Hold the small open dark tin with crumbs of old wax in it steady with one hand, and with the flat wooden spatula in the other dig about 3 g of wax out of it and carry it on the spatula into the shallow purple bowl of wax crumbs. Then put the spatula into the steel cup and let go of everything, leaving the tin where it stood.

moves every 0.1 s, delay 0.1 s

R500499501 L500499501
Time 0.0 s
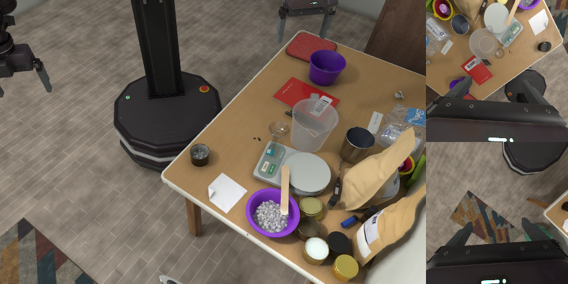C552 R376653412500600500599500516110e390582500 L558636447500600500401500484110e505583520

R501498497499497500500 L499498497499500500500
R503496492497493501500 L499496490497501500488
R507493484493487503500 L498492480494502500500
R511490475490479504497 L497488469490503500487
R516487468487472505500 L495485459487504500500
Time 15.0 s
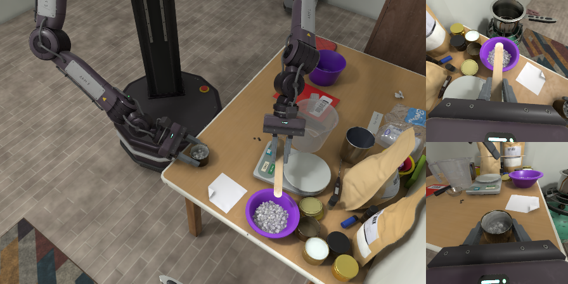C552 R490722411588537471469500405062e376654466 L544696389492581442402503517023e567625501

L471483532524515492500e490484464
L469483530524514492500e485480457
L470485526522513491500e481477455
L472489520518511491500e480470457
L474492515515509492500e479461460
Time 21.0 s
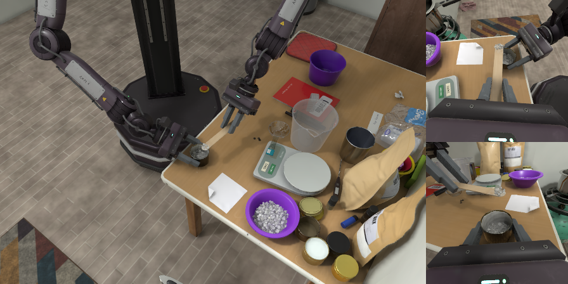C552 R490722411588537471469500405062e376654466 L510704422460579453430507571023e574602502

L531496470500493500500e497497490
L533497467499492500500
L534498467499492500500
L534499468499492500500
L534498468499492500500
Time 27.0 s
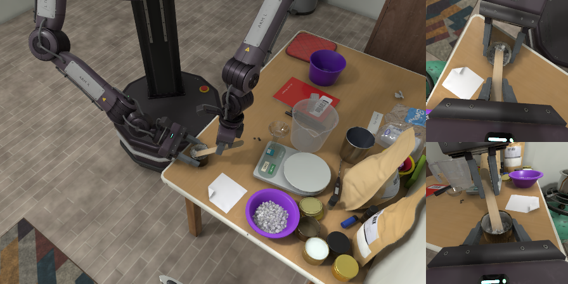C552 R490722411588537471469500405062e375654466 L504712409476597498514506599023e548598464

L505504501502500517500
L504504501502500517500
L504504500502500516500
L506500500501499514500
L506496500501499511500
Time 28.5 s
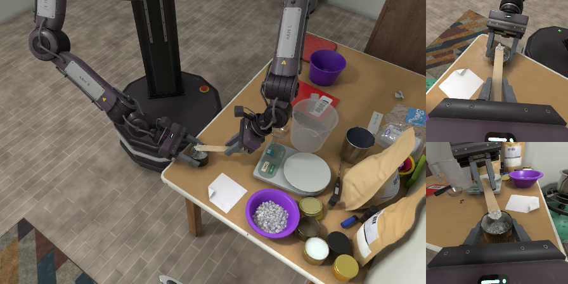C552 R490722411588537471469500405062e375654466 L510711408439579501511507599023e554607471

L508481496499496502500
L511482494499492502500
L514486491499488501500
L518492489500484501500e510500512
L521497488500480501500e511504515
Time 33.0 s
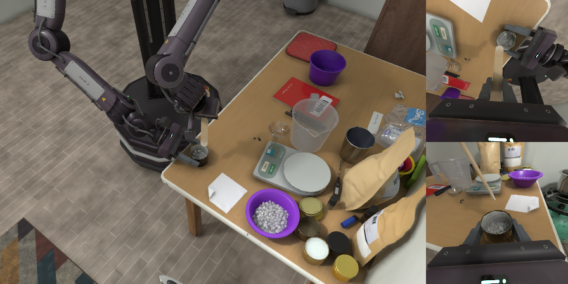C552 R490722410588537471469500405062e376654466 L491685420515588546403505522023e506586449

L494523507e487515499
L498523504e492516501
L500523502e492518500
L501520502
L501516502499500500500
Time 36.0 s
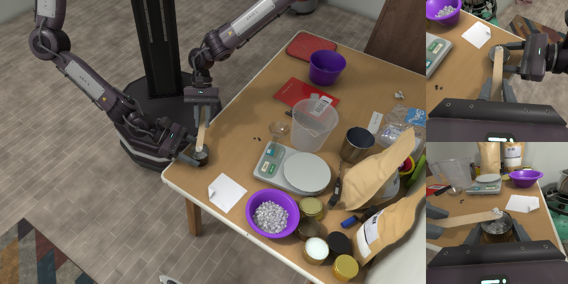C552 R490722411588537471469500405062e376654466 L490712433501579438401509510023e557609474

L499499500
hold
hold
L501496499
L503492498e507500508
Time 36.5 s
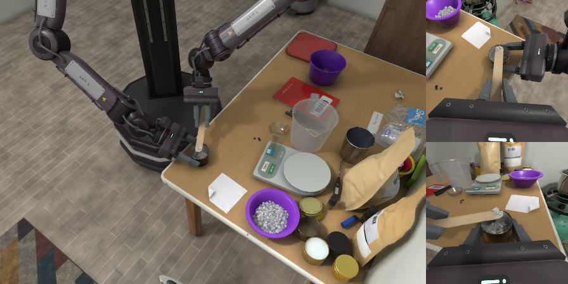C552 R490722411588537471469500405062e376654466 L490712432501579438401509510023e557609474

L505487496499500500500e513500514
L508483494e516499518
L513482488499500501500e516497521
L518485483499501501500
L524491478499501500500
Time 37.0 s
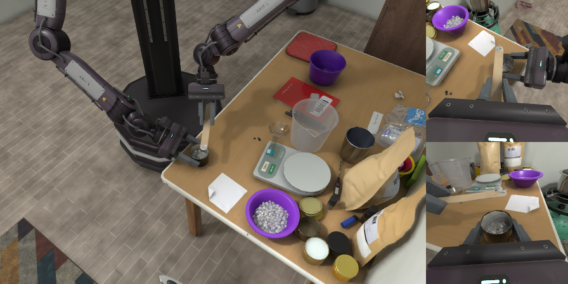C552 R490722411588537471469500405062e376654466 L495704428500578437401508510023e563608483

L529495472499500500500
L532498470499500500500
L534499469e506490505
L534498469499501500500e503492503
L534498469e501495501
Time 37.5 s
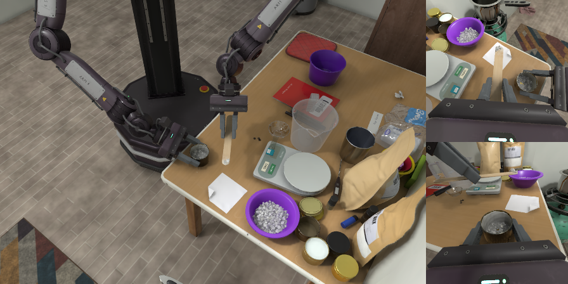C552 R490722411588537471469500405062e376654466 L512702411499577436401508511023e568603488

L534498469e499497498
L533498469e498498496
L532499470500501500500e496499493
L531501471502501500500e494498489
L528504474505500499500
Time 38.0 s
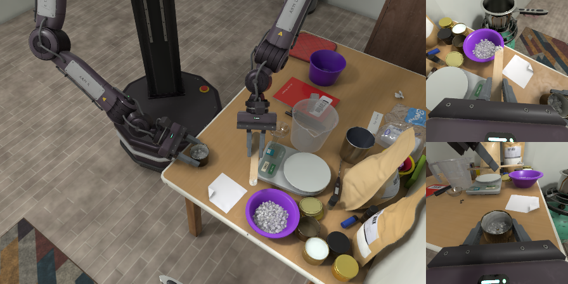C552 R490722411588537471469500405062e376654466 L531702394498577436401508513023e568601488

L524506477508500498500
L519506480510501496500
L514504484511502493500
L508500488513503489500
L504497492514505486500
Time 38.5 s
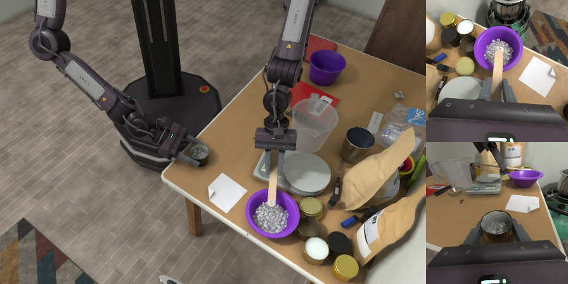C552 R490722411588537471469500405062e375654466 L543705382503587451402513517023e561601477

L501495494514506483500
L500494495514506482500
L499493495514506483500
L499493496513506485500e457510476
L499494497509504488500e466512485
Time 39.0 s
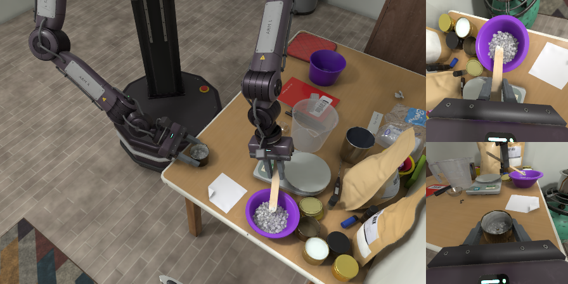C552 R490722411588537471469500405062e376654466 L544703378527593474413535535023e542599460

L499497500506503492500e475511490
hold
hold
hold
hold
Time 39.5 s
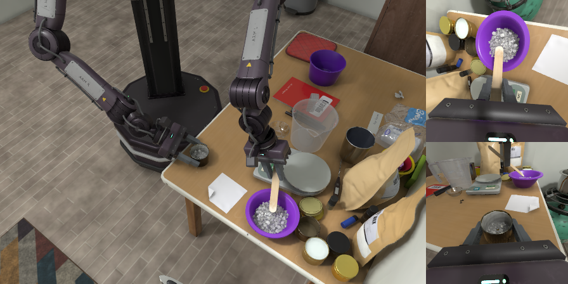C552 R490722411588537471469500405062e375654466 L543702378535592480418540541023e532602456

hold
hold
hold
L500490501502504500500
L500480502505508501500
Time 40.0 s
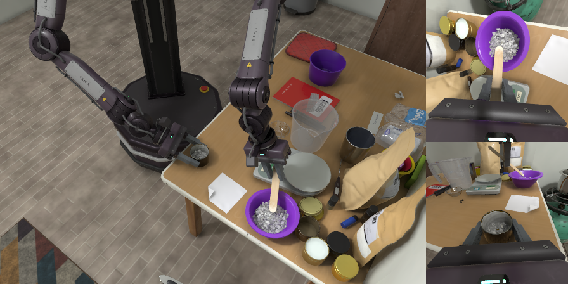C552 R490722411588537471469500405062e375654466 L543702378534592481418540542023e532602456

L497473506508513500500
L491470510511518499500
L484473515513522498500
L478478519513523497500
L475481520513523496500
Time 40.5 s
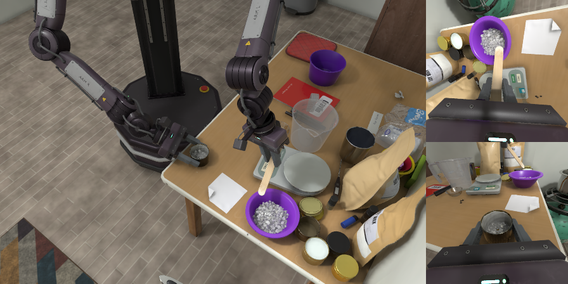C552 R490722411588537471469500405062e375654466 L538688382531594487438530572023e535592456

L475481520513523496500
L473485520512522494500e484484495
L471489519511522492500
L468495519509523490500
L466500519507523489500
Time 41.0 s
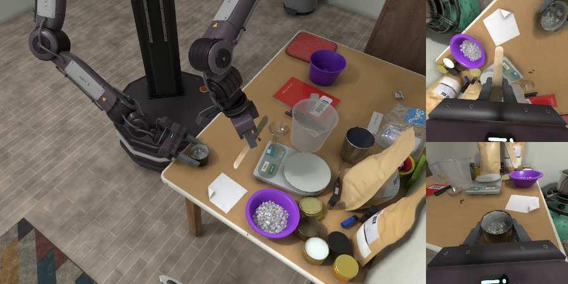C552 R490722411588537471469500405062e376654466 L523680393538592494479515597023e529582455

L465503518506523488500
L465504518506522488500
L466506519504519489500
L469509519502516490500
L473512518501513492500
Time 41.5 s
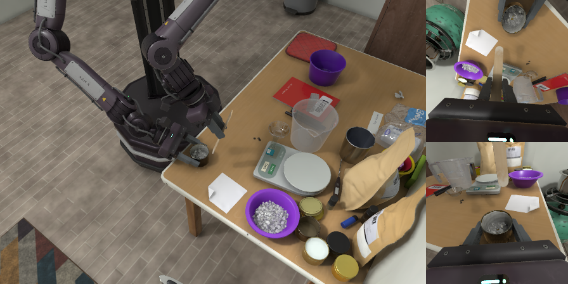C552 R490722411588537471469500405062e376654466 L504683403553583484522505597023e514581451

L478515515500511494500
L487518510500507497500
L496521504e489512499
L500523501500500500500e490515499
L501522501
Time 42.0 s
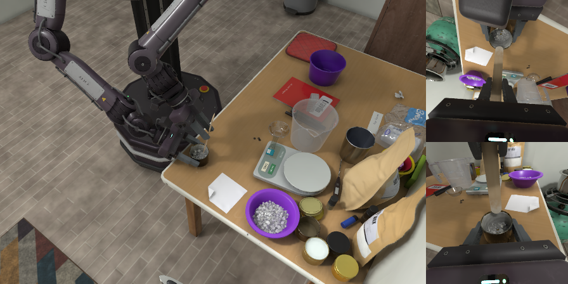C552 R490722411588537471469500405062e375654466 L496693408557579477535502594023e503587449

L502519501
L501516500500500501500
L501512500501500505500
L501509501502500510500
L501508501505500517500
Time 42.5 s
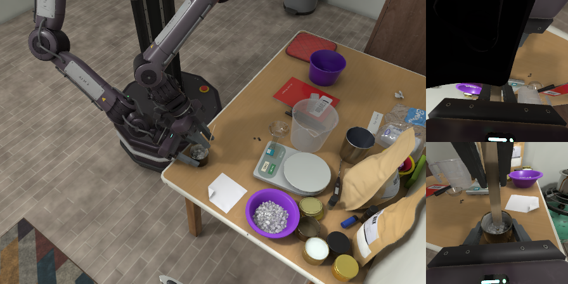C552 R490722411588537471469500405062e376654466 L496702408553582478535502594023e503594449

L501509501507500523500e556499507
L503511501508500525500e562511513
L505515500507501525500e556514517
L505517500506501524500e543514516
L504515500506500521500
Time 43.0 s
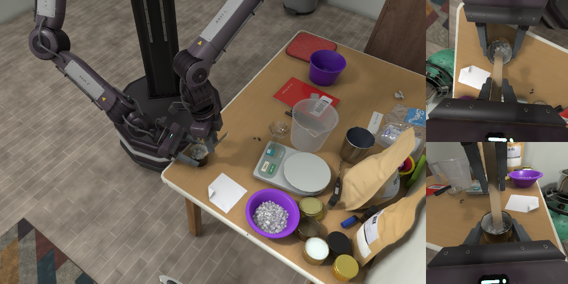C552 R490722411588537471469500405062e376654466 L499707407516598489534505594023e530595454

L502510500505500517500
L499506501503500512500
L499504501502500508500
L500502501501500505500
L503500500502500508500
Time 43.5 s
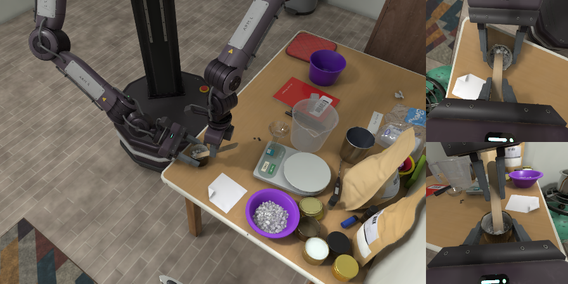C552 R490722411588537471469500405062e376654466 L499712407490599496532507594023e541599460

L505500500503500511500
L506501499504500514500
L506502499505500515500
L505502499505500515500
L504503500505500515500
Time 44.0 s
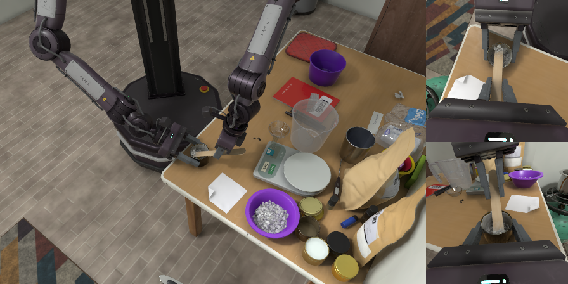C552 R490722411588537471469500405062e376654466 L503713406467594503531508595023e546603463

L504503499504500516500
L504503500504500516500
L504499500504499513500
L505495499503499510500
L505493499501500506500
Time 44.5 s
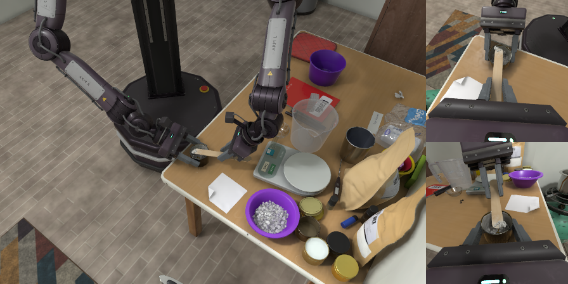C552 R490722411588537471469500405062e376654466 L505714405442581510528508596023e544610464

L503493500
L502495500
hold
hold
hold
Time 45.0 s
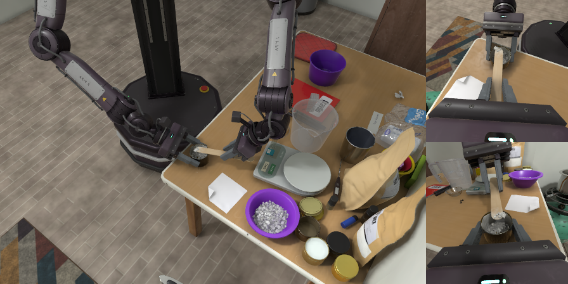C552 R490722411588537471469500405061e376654466 L507712405439579511528509596023e544611464

hold
hold
hold
L500495501501500500500
L502490500501499501500
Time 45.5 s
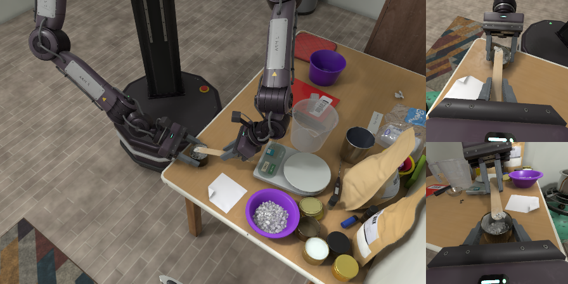C552 R490722411588537471469500405062e376654466 L507712405439579511528508596023e544611464

L505484498502497501500
L508481497503496501500
L511481495502493501500
L513484493501489501500
L515491493501485501500
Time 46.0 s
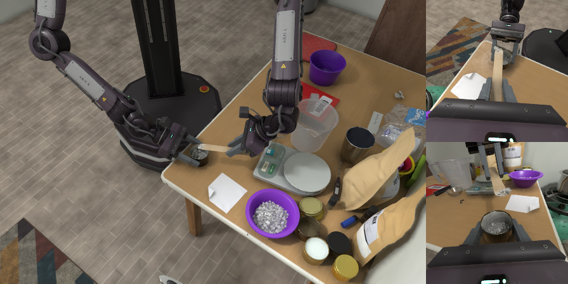C552 R490722411588537471469500405062e376654466 L511703402437577508518506598023e546607465

L518496491500481501500
L520498490500479501500
L520498490500478501500
L520498490500478500500
L521498490500478500500
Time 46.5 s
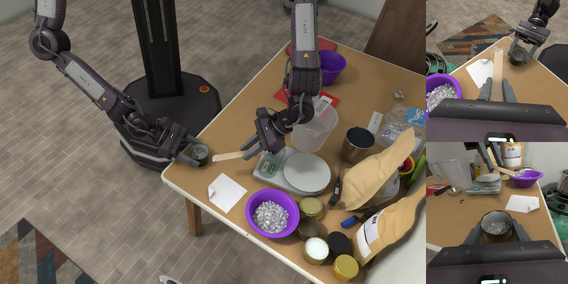C552 R490722411588537471469500405062e376654466 L522701397437576484480504598023e557609475

L521498489499477500500
L521499490499477500500e513504518
L521499490500478500500
L521499490500478500500
L522499490499478500500
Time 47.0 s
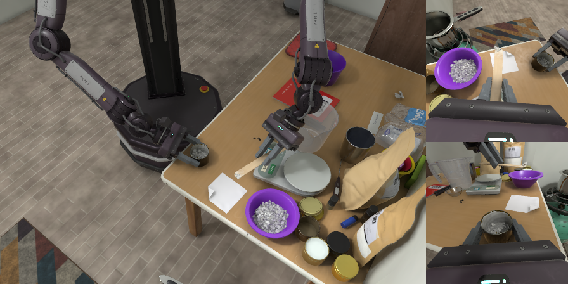C552 R490722411588537471469500405062e376654466 L534701390450576459441504580023e565612487

L523499490500479500500
L522501488502481498500
L521505485505483496500
L518509483508487493500
L515508482509492489500
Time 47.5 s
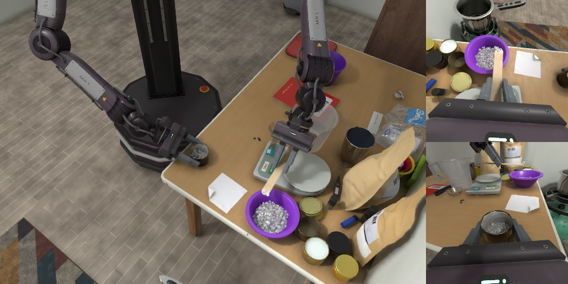C552 R490722411588537471469500405062e376654466 L547703383470580448416504554023e566614490

L509504486509498484500
L503500491509502481500
L499496494509505479500
L498494496508506478500
L497494497508507479500
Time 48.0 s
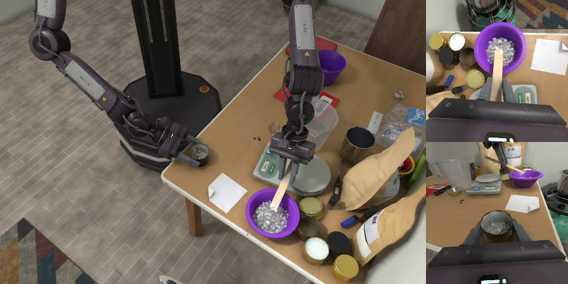C552 R490722411588537471469500405062e376654466 L551705376499592462420523556023e555612474

L497494497507506481500
L498495497505505485500
L499496499504503490500
L499497500502501495500
hold
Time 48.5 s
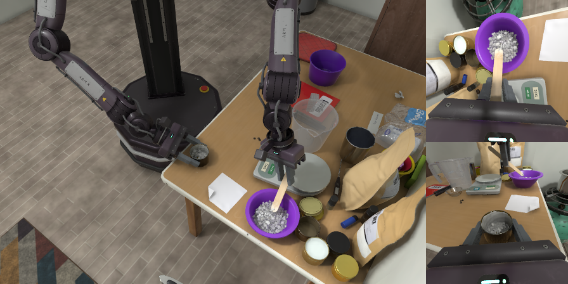C552 R490722411588537471469500405062e376654466 L550702375523593471434537566023e544608464

hold
hold
hold
hold
hold
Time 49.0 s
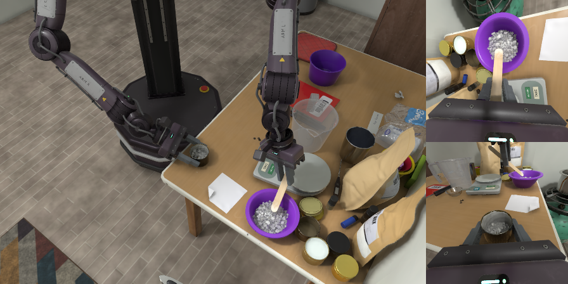C552 R490722411588537471469500405062e376654466 L550703375523593471434537566023e544608463

hold
L498489502502501500500e495493495
L494479504504502499500
L484471512508502499500
L473469523513503498500
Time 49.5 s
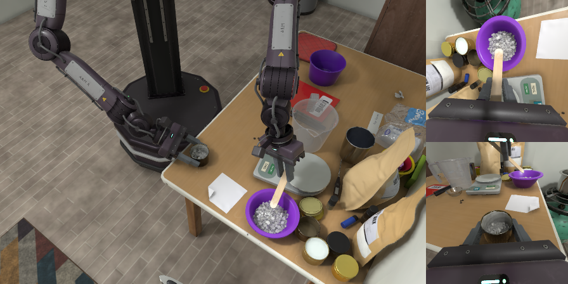C552 R490722411588537471469500405062e376654466 L548697376523594475436534569023e544605462

L462469532516504497500
L453472539517504496500e480482487
L449478542517504495500e470475482
Re502500500 L448485543518503493500e455468479
L447494542518503491500e440470479
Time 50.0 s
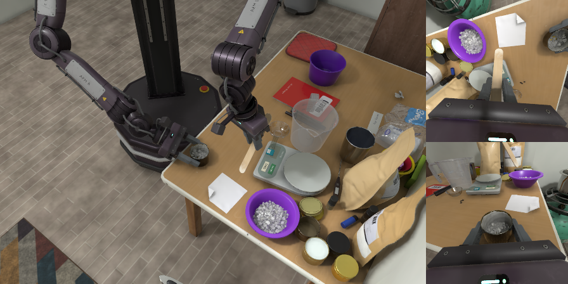C552 R490722411588537471469500405062e376653466 L524683395529596501443516581023e537594457

L449501541517502490500e431481483
L453505535514501491500e431493489
L459510530511501492500e438505495
Re503499499 L469514523508501494500e451514498
L479518516505501496500e465518500
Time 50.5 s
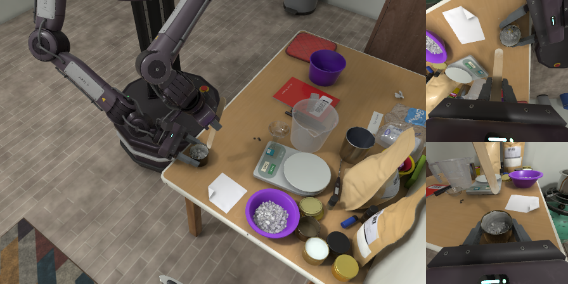C552 R490722411588537471469500405062e375655466 L499686413545586524448503585023e503585450

L490522510503501498500
L498523505
L501523502
L501522502499500500500
L501518502
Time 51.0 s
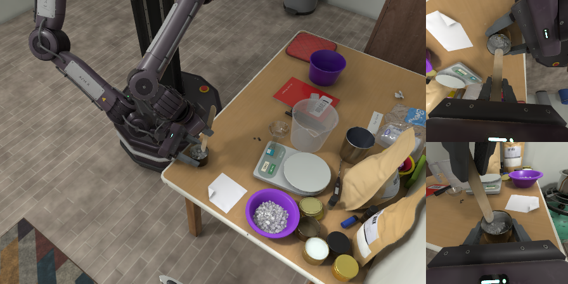C552 R490722411588537471469500405061e376654466 L495698417547584528449501586023e492596450

L501514501499500502500
L501511500495500507500
L501509500491500513500
L501509501488500518500
L502510503486500521500e574488509
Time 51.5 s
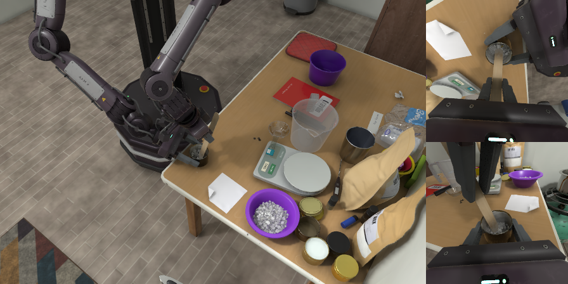C552 R490722410588537471469500405062e376654466 L495706417536591519449502586023e502596449

L503512504486500522500e575500516
L505512505488500520500e565507521
L503510504490500516500e550511522
L501507501492500512500e535513519
L500504500495500508500e521510513
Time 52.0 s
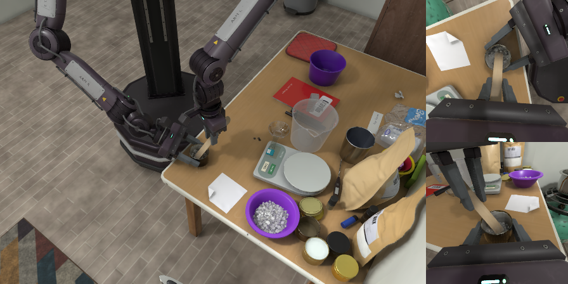C552 R490722411588538471469500405062e376654466 L497711418501600496447504585023e539595458

L500502501496500506500
L501501502495500508500
L503501503493500511500
L504501504491500513500
L504501505490500515500e531510531
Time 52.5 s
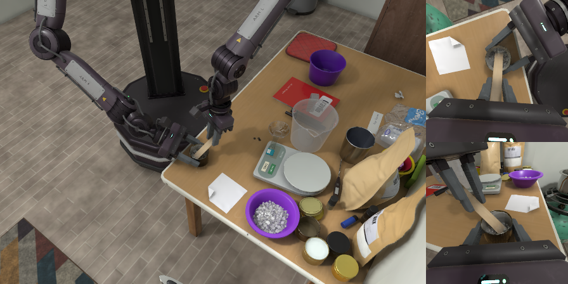C552 R490722411588537471469500405062e376653466 L498713419484598485447504584023e551598467

L504502504490501515500e529515534
L504503503491500514500e523517532
L503502503491500514500e517513527
L504502503491500514500
L505498504492500511500
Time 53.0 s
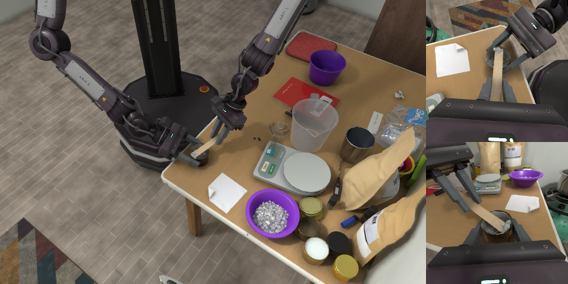C552 R490722411588537471469500405062e376654466 L500714420461587470446505584023e566605485

L506494505494500508500
L505493505497500505500
L504494504499500502500
L502496502
hold
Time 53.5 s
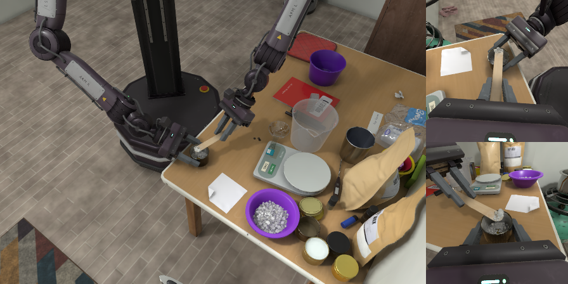C552 R490722411588537471469500405061e376654466 L504712422449577462445505583023e570606494

hold
hold
hold
L500495500
L502491499500499501500
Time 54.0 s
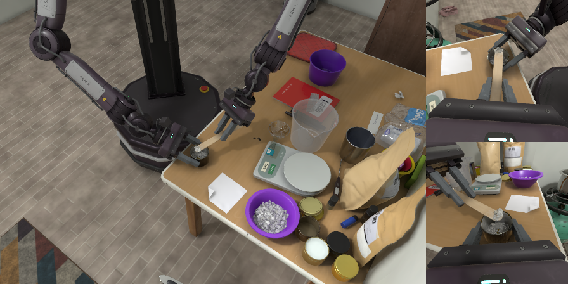C552 R490722411588537471469500405061e376654466 L504712422450578462445505583023e571606494

L504485496
L506480494499499502500
L510480490499497502500
L515484486500495502500
L524489478500492501500e500494498
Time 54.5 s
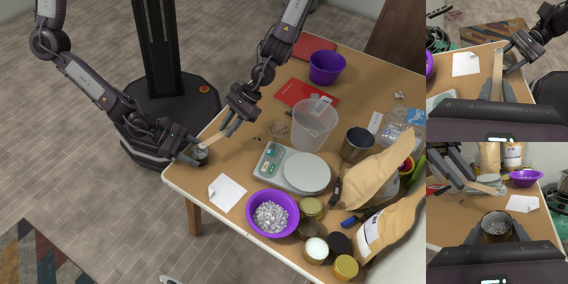C552 R490722411588537471469500405061e376654466 L508703418449576460442504581023e573602498

L530493472500490500500
L533496469499488500500
L535498468499487500500
L536499468499487500500
L535498467500487500500
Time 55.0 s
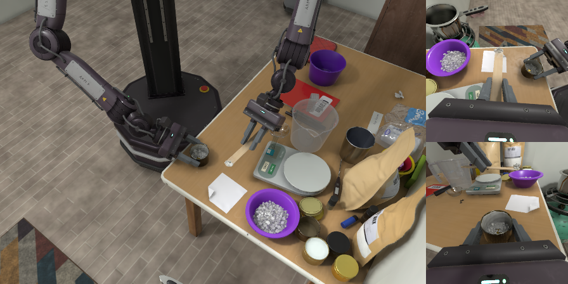C552 R490722411588538471469500405061e376654466 L526700402458575449426503567023e572602496

L535499468500487500500
L534500469501488499500e490502481
L530504472503491497500
L526507474506493495500
L521510480508496493500
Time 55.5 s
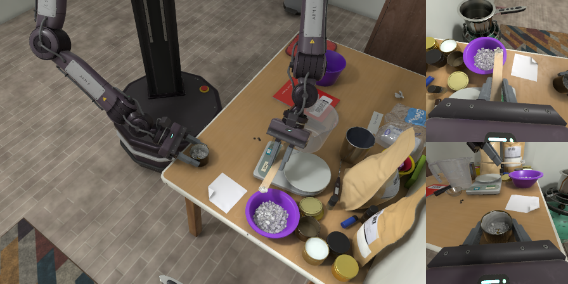C552 R490722411588538471469500405061e376654466 L545702384471578444413503550023e568604488

L515508484509499489500
L507503488509502485500
L502498492508504482500
L499496495508505479500
L498495496508506478500
